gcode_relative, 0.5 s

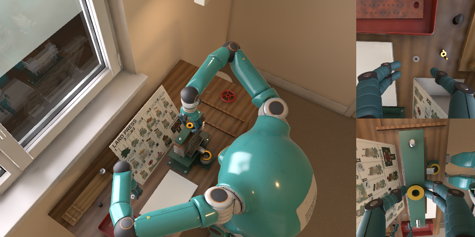R 382 -66 259, -2 0 -100, -100 0 2, 33, tips 0 -26 145, 12 24 147, -12 25 147. L 481 295 90, -1 1 -100, 100 -1 -1, 60, tips 0 39 145, 12 -38 146, -12 -38 147. Base. Camera -7 602 1511, 31 -45 -84, -84 -55 -1

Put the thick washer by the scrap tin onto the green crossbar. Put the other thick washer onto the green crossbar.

T1 G91 G1 X0.2 Y0.3 Z34.6 A0.0 B0.0 C0.0 S46.2
T1 M100 (thumb) 0.0 -6.9 0.2
T1 M100 (index) 0.0 7.2 0.2
T1 M100 (middle) 0.0 5.2 0.2
T2 G91 G1 X0.0 Y0.0 Z0.0 A0.0 B0.0 C0.0 S60.5
